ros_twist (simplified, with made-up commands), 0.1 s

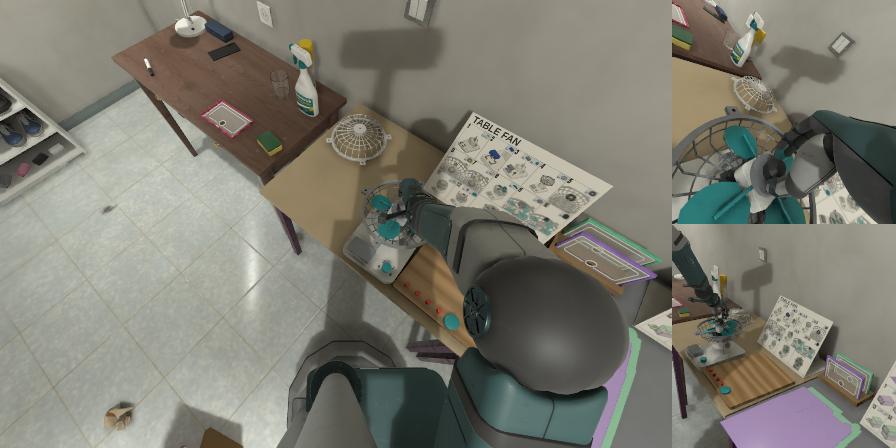R 133 621 196, 2 14 -99, 14 98 14, 43, tips 10 16 124, 22 74 125, 4 73 125. Base. Head 90 65. Camera -59 233 884, 0 42 -91, 100 0 0

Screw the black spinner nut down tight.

twist: {linear: {x: -0.049, y: -0.026, z: 0.002}, angular: {x: -0.32, y: 0.04, z: 0.08}}
gripper: {position: 0.033}
thumb: {thumb_x: 0.014, thumb_y: 0.010, thumb_z: -0.002}
index: {index_x: 0.000, index_y: 0.000, index_z: 0.000}
middle: {middle_x: 0.000, middle_y: 0.000, middle_z: 0.000}
cmd_vel: {linear: {x: 0.000, y: 0.000}, angular: {z: 0.00}}
head: {pan: 0.00, tilt: 0.00}
